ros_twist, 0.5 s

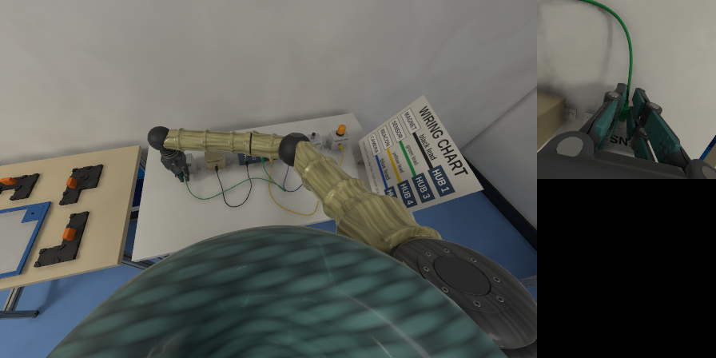R 701 237 52, -1 0 -100, 3 100 0, 12. Base. Head -14 57. Camera 117 -17 797, 53 -13 -84, -24 -97 0

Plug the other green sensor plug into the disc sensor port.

twist: {linear: {x: 0.014, y: 0.001, z: 0.001}, angular: {x: 0.00, y: 0.00, z: 0.00}}
gripper: {position: 0.000}
cmd_vel: {linear: {x: 0.000, y: 0.000}, angular: {z: 0.000}}
head: {pan: 0.00, tilt: 0.00}
